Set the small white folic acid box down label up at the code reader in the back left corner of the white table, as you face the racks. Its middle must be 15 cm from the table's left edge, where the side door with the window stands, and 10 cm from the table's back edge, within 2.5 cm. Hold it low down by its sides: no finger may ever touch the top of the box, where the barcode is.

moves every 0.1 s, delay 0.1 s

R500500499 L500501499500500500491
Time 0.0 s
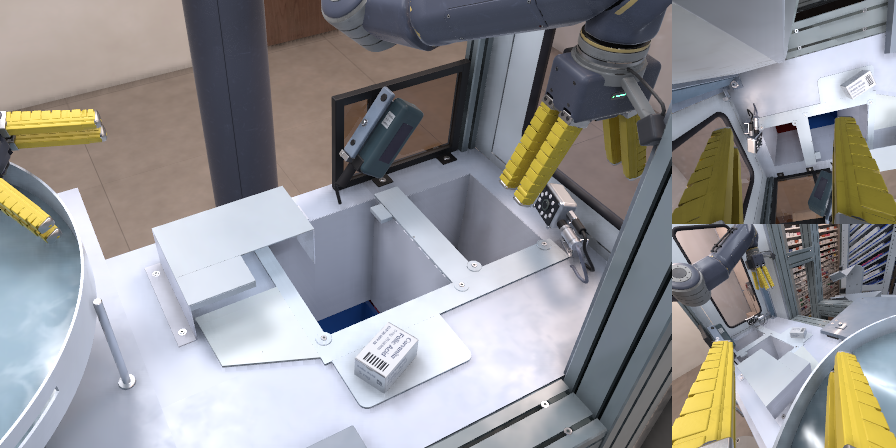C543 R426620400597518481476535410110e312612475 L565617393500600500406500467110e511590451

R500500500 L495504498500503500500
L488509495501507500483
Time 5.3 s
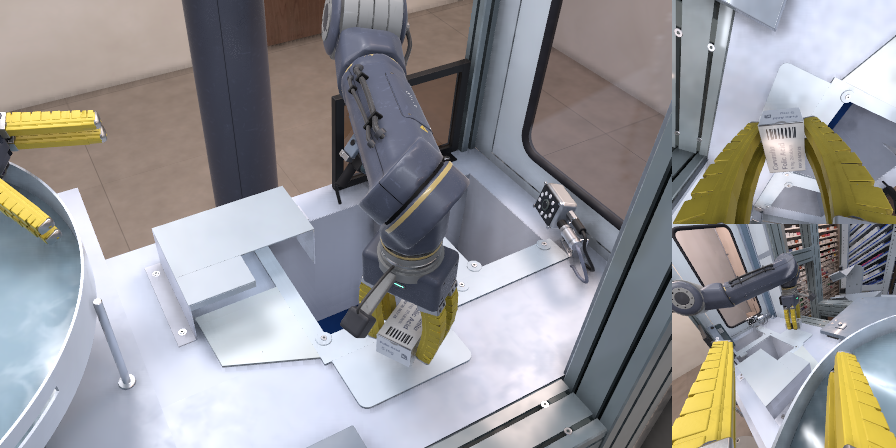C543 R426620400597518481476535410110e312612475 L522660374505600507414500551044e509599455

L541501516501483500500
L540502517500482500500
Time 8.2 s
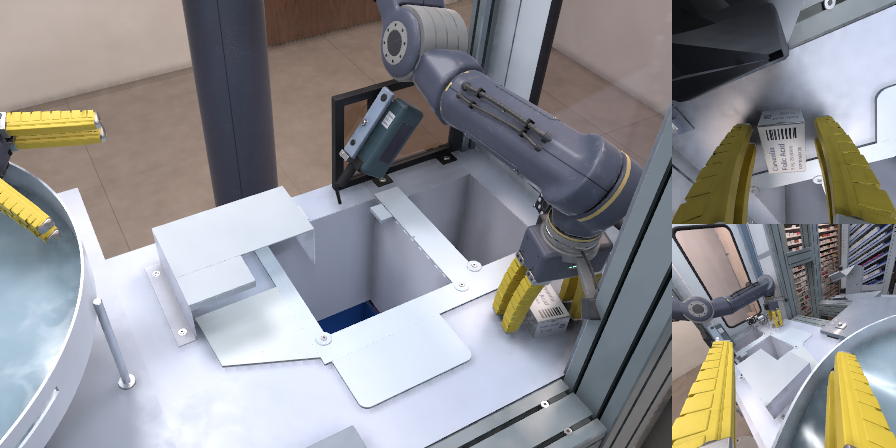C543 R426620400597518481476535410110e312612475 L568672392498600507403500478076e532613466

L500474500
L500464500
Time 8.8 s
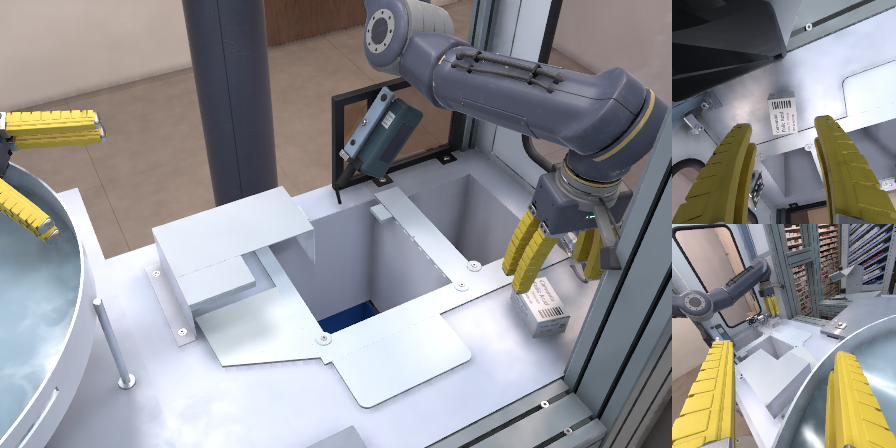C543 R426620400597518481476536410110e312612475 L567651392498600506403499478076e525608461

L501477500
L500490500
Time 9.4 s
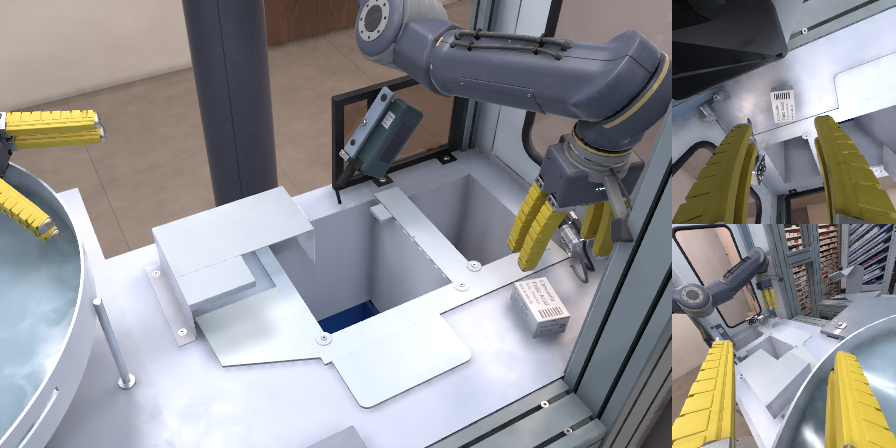C543 R426620400597518481476535410110e312612475 L568643392498600507403500478076e522603458

hold
hold
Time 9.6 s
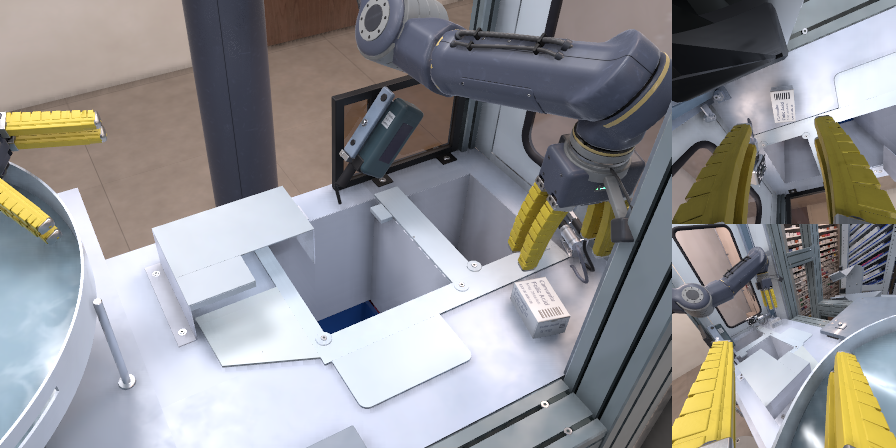C543 R426620400597518481476535410110e312612475 L568643392498600507403500478076e522603458

hold
hold
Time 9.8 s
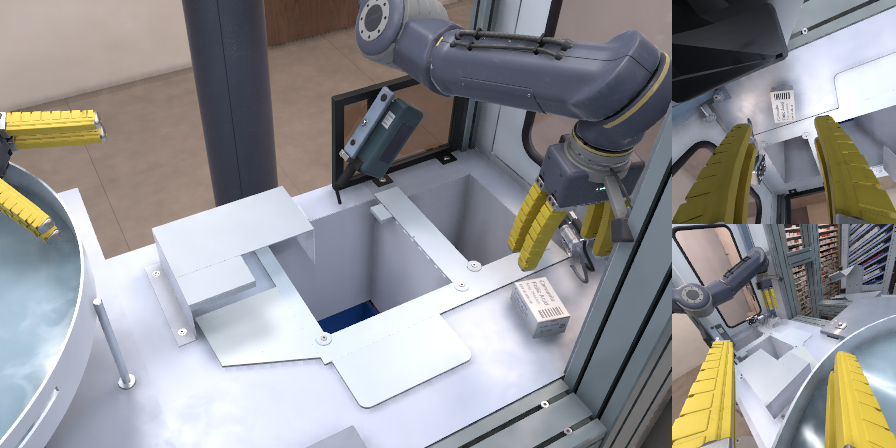C543 R426620400597518481476535410110e312612475 L568643392498600507403500478076e522603458

hold
hold
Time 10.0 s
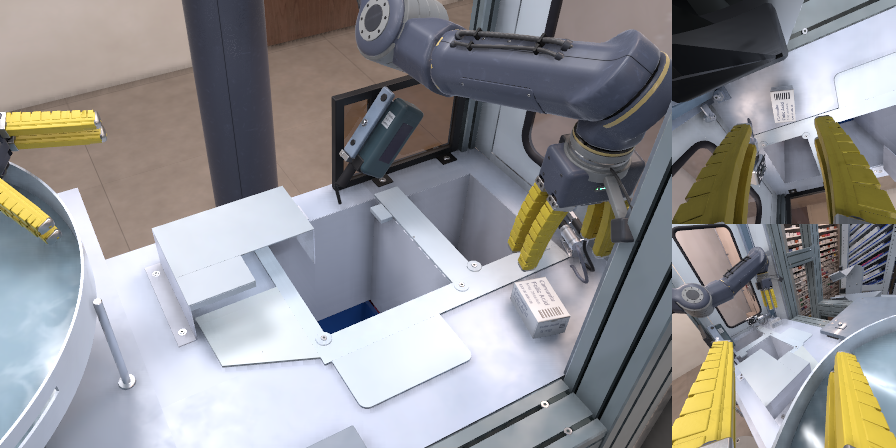C543 R426620400597518481476535410110e312612475 L568643392498600507403500478076e522603458

hold
hold
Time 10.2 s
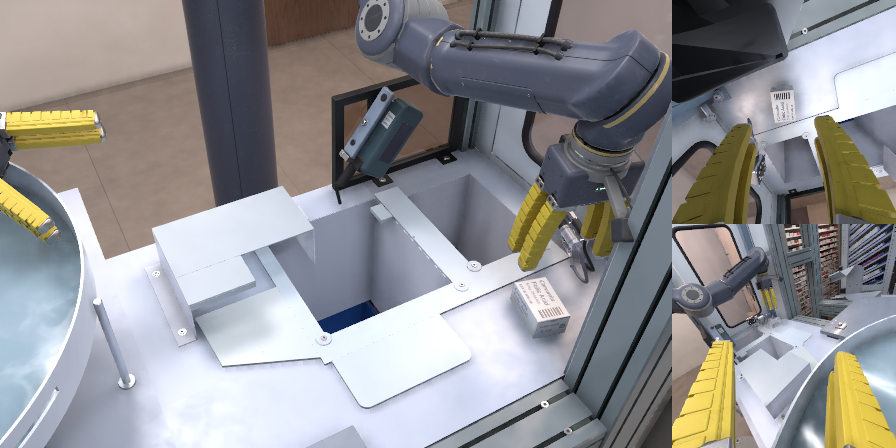C543 R426620400597518481476535410110e312612475 L568643392498600507403500478076e522603458

done
